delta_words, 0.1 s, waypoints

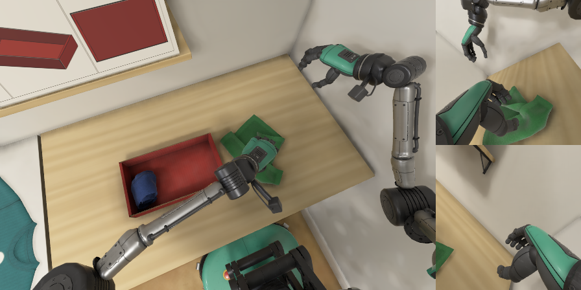R 274 479 423, -22 94 27, -58 -35 73, 50, tips 15 14 124, 21 79 125, 4 79 125, -13 80 122, -28 82 110. L 138 585 190, 15 98 16, -65 22 -73, 42, tips 15 -18 124, 21 -75 125, 4 -75 125, -12 -76 122, -28 -78 109. Base. Camera 676, 0 93 38, 100 0 0

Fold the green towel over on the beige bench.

R right 0 tipaway 0 close 1t500502500i500500500m500500500r500500500l500500500 L left 17 up 6 away 16 tipnear 4 ccw 6 tipleft 3 open 1t500500500m500499500r500500500l500500500 B500499500
